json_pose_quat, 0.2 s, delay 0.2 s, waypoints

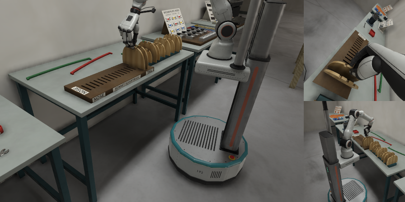R 607 217 989, -1 -15 -99, 20 97 -15, 3, tips 21 52 176, 34 77 178, 9 76 177, -14 61 79, -31 60 72. Base. Camera 26 1444 1381, 28 -81 -51, -93 -36 6
{"arm": {"position": [0.607, 0.217, 0.989], "rotation": [0.003, 0.102, 0.992, -0.077], "gripper": 0.003, "thumb": [0.021, 0.052, 0.176], "index": [0.034, 0.077, 0.178], "middle": [0.009, 0.076, 0.177], "ring": [-0.014, 0.061, 0.079], "little": [-0.031, 0.060, 0.072]}, "base": [0.000, 0.000, 0.000]}

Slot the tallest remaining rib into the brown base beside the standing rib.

{"arm": {"position": [0.609, 0.207, 0.985], "rotation": [-0.004, 0.101, 0.993, -0.062], "gripper": 0.000, "thumb": [0.020, 0.065, 0.172], "index": [0.032, 0.071, 0.175], "middle": [0.008, 0.069, 0.174], "ring": [-0.014, 0.060, 0.079], "little": [-0.030, 0.059, 0.073]}}
